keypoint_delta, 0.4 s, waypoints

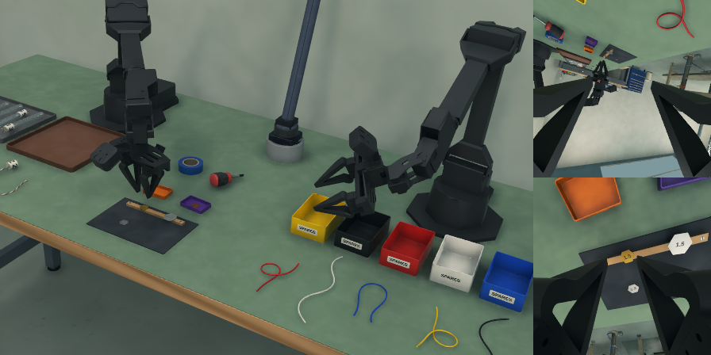R -223 745 1242, 1 100 3, 77 1 -64, 33. L 145 643 1096, -87 46 16, -7 20 -98, 66. Camera 794, 3 49 87, 100 -7 0

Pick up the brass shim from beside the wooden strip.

R501515494499502492498500490 L500500500500500499500500499
